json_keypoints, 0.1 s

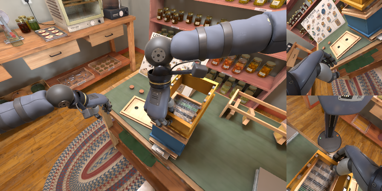R 372 -128 1053, 17 -48 -86, -71 55 -44, 6, tips 15 37 124, 20 58 125, 4 58 125, -12 56 121, -28 56 110. L 501 129 934, 0 0 -100, -71 71 0, 24, tips 15 -27 124, 21 -66 125, 4 -66 125, -12 -67 122, -28 -68 109. Base. Camera 130 -8 1422, 69 -8 -72, -11 -99 0
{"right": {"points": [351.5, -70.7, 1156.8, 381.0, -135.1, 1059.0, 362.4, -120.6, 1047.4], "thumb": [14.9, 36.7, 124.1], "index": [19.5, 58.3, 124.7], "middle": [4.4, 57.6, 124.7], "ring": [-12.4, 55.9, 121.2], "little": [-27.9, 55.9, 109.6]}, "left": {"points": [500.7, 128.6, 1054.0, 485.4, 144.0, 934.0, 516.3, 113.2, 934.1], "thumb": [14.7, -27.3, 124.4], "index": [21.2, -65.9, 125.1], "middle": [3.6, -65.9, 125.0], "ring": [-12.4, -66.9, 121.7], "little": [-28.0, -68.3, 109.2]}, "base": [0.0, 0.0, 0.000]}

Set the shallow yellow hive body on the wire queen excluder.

{"right": {"points": [348.9, -68.3, 1154.7, 376.2, -130.9, 1055.5, 362.0, -119.9, 1046.7], "thumb": [15.4, 64.7, 111.2], "index": [19.8, 43.1, 118.4], "middle": [4.7, 49.5, 121.1], "ring": [-12.2, 53.5, 120.5], "little": [-27.9, 56.0, 109.6]}, "left": {"points": [500.6, 128.0, 1054.2, 485.5, 143.2, 934.1, 516.0, 112.7, 934.2], "thumb": [14.7, -27.6, 124.4], "ring": [-12.4, -66.6, 121.7], "little": [-27.9, -67.8, 109.2]}}
